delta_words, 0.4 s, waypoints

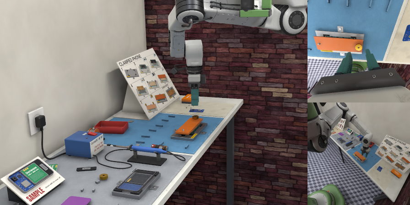R 154 514 1828, 0 100 0, 14 0 99, 42. Base. Camera 1448, -1 27 96, 100 4 0

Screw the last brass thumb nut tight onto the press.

R right 0 B500514500
